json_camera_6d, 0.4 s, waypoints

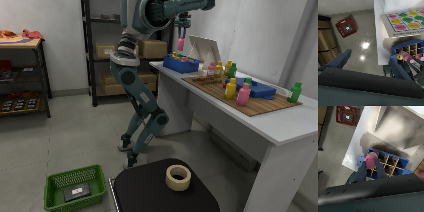R 175 -533 1477, 0 80 60, 91 26 -34, 25. L 200 -756 1645, -6 90 43, 9 43 -90, 110. Base. Camera 1119, 7 -90 -43
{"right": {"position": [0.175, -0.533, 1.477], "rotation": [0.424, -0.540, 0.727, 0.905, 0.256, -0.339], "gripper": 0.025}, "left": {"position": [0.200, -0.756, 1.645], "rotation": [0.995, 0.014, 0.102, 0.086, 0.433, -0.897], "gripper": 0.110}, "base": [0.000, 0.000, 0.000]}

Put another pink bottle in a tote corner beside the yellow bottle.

{"right": {"position": [0.173, -0.493, 1.496], "rotation": [0.423, -0.547, 0.722, 0.906, 0.248, -0.343], "gripper": 0.017}, "left": {"position": [0.200, -0.756, 1.645], "rotation": [0.995, 0.014, 0.102, 0.086, 0.433, -0.897], "gripper": 0.110}, "base": [0.000, 0.000, 0.000]}
